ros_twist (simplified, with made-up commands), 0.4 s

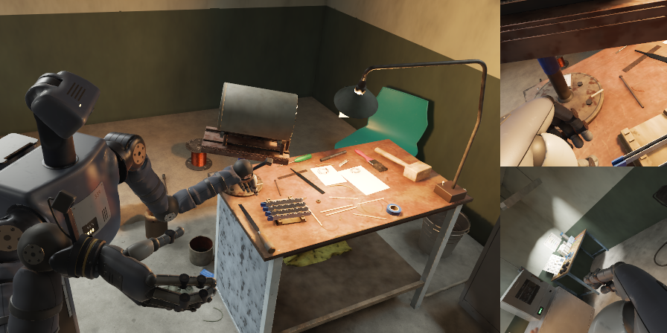R 510 -252 644, 65 76 -10, 75 -65 -10, 96, tips 15 -12 123, 21 106 124, 4 106 125, -13 107 122, -28 104 102. L 348 707 96, 32 19 -93, 53 -85 2, 17, tips 15 -31 124, 21 -63 125, 4 -62 125, -12 -63 122, -27 -66 110. Base. Camera 722 -706 1135, -23 81 -54, 94 32 7

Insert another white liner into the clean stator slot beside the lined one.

right_twist: {linear: {x: 0.000, y: 0.000, z: 0.000}, angular: {x: 0.00, y: 0.00, z: 0.00}}
right_gripper: {position: 0.096}
right_thumb: {thumb_x: 0.000, thumb_y: 0.000, thumb_z: 0.000}
right_index: {index_x: 0.000, index_y: 0.000, index_z: 0.000}
right_middle: {middle_x: 0.000, middle_y: 0.000, middle_z: 0.000}
right_ring: {ring_x: 0.000, ring_y: 0.000, ring_z: 0.000}
right_little: {little_x: 0.000, little_y: 0.000, little_z: 0.000}
left_twist: {linear: {x: 0.192, y: 0.105, z: -0.040}, angular: {x: 0.09, y: -0.05, z: -0.08}}
left_gripper: {position: 0.017}
left_thumb: {thumb_x: 0.000, thumb_y: 0.000, thumb_z: 0.000}
left_index: {index_x: 0.000, index_y: 0.000, index_z: 0.000}
left_middle: {middle_x: 0.000, middle_y: 0.000, middle_z: 0.000}
left_ring: {ring_x: 0.000, ring_y: 0.000, ring_z: 0.000}
left_little: {little_x: 0.000, little_y: 0.000, little_z: 0.000}
cmd_vel: {linear: {x: 0.000, y: 0.000}, angular: {z: 0.000}}
